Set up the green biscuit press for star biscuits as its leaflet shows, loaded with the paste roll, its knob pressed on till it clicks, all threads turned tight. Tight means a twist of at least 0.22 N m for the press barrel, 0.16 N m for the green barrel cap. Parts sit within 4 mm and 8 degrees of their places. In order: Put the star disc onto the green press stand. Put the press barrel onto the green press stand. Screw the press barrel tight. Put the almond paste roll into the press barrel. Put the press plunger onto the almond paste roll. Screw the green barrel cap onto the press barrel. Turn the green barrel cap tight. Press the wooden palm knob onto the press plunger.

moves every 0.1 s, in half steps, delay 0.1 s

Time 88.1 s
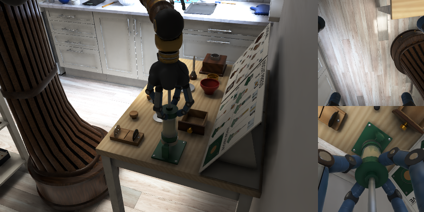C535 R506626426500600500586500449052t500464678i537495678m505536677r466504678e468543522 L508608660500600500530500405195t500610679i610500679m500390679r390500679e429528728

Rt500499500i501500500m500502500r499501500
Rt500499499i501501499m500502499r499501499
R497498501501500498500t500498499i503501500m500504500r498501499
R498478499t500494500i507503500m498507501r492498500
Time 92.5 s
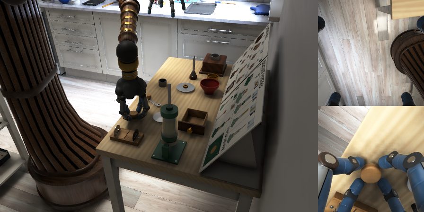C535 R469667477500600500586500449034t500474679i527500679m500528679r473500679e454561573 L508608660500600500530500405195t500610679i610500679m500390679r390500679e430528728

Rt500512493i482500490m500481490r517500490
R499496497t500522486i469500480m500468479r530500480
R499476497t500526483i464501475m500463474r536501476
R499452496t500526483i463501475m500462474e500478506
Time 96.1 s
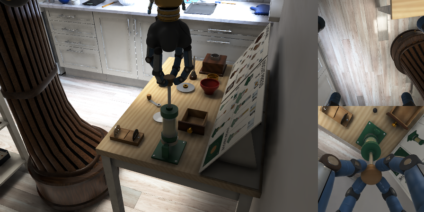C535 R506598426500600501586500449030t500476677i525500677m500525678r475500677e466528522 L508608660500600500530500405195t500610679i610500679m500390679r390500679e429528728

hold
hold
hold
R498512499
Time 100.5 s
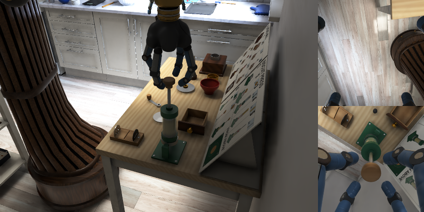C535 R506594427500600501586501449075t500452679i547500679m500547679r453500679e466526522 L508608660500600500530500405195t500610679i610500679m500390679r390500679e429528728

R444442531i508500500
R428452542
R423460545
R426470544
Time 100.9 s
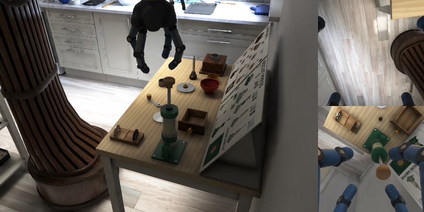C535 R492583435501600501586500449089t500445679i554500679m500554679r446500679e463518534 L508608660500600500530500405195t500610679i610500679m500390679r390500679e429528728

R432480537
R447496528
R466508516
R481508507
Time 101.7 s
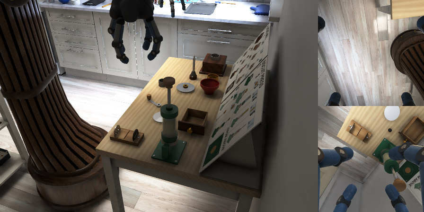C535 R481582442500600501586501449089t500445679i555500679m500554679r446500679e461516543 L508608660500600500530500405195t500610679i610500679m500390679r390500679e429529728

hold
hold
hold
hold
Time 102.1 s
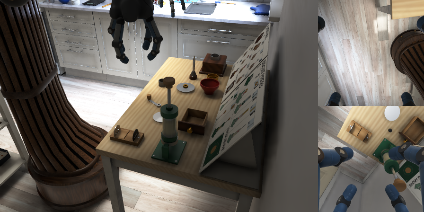C535 R481582442500600501586501449089t500445679i555500679m500554679r446500679e461516543 L508608660500600500530500405195t500610679i610500679m500390679r390500679e429529728

hold
hold
hold
hold
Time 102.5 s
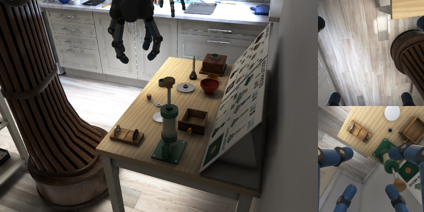C535 R481582442500600501586501449089t500445679i555500679m500554679r446500679e461516543 L508608660500600500530500405195t500610679i610500679m500390679r390500679e429529728

done
